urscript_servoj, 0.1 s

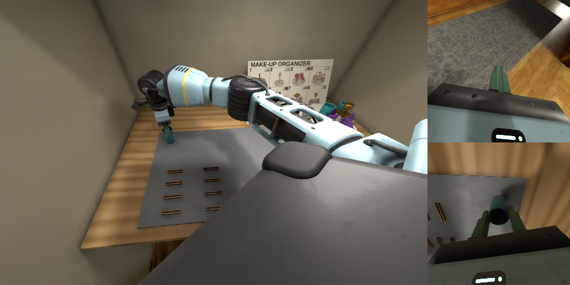R joints 111 22 -85 55 -96 88 -36, 657 -202 876, 0 1 -100, 94 -35 0, 40. L joints 30 19 -114 39 -85 45 -155, -161 267 388, -82 0 -57, 0 100 0, 0. Torso joints 396. Base. Head -41 47. Camera 178 -52 1299, 51 -44 -74, -66 -75 0
servoj([1.9430, 0.3780, -1.4899, 0.9641, -1.6736, 1.5414, -0.6279]) # right
rq_move(163) # right
servoj([0.5226, 0.3274, -1.9864, 0.6869, -1.4850, 0.7831, -2.7027]) # left
rq_move(255) # left
set_torso([0.396])
set_base([0.000, 0.000, 0.0000])
set_head([-0.7154, 0.8269])

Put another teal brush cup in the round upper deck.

servoj([1.9790, 0.3858, -1.4787, 0.9811, -1.6599, 1.5816, -0.6196]) # right
rq_move(186) # right
servoj([0.5221, 0.3271, -1.9862, 0.6859, -1.4849, 0.7824, -2.7034]) # left
rq_move(254) # left
set_head([-0.7125, 0.8283])
